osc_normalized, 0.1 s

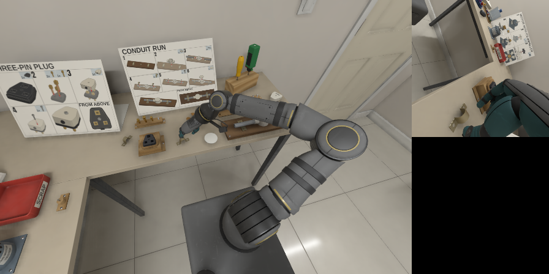R 415 102 66, 34 9 -94, -17 98 3, 22, tips 12 15 104, 13 64 105, 6 36 62. Base. Head -16 53. Camera 11 138 577, 58 -16 -80, -27 -96 0

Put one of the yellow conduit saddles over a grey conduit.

[0.000, 0.010, -0.007, -0.003, -0.001, 0.010, 0.46, 0.000, 0.000, 0.000, 0.000, 0.000, 0.000, 0.000, 0.000, 0.000, 0.000, 0.000, 0.000, 0.000, 0.000]
